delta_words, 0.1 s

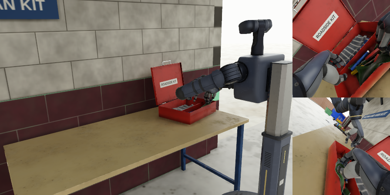R 508 571 1928, -34 92 -20, -79 -39 -47, 1, tips 15 42 122, 20 58 125, 4 57 125, -12 53 122, -28 55 109. L 356 521 1861, -13 99 7, 51 13 -85, 28, tips 15 -26 124, 21 -68 125, 4 -68 125, -12 -69 121, -28 -71 109. Base. Camera 697, -1 25 97, 100 4 0

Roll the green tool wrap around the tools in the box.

R right 0 close 1t502510496i500492497m500496498r500500500l500501500 L left 4 down 26 away 17 tipaway 2 cw 3 tipleft 3 open 1t500500500i500500500m500500500r500500500l500500500 B500500500
